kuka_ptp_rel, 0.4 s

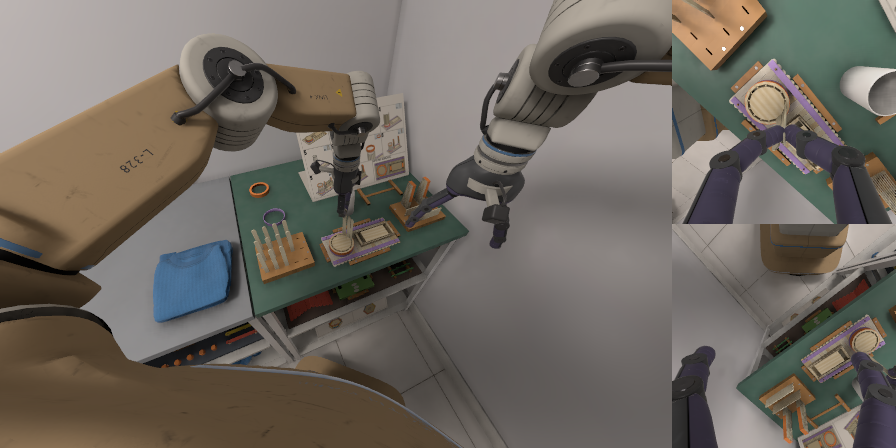R joints 125 3 -111 86 -74 35 82, 399 -94 267, 0 0 -100, 0 100 0, 126, tips 0 -74 146, 0 74 147. L joints 104 -6 -132 49 -64 38 -29, 503 140 137, -2 0 -100, 100 5 -2, 0, tips 0 7 145, 0 -6 146. Torso joints 523. Base. Head 19 50. Camera 94 25 588, 61 21 -77, 32 -95 0

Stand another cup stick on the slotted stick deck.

L: PTP_REL {A1 -0.52, A2 0.48, A3 0.33, A4 0.60, A5 0.31, A6 -0.96, A7 0.23}
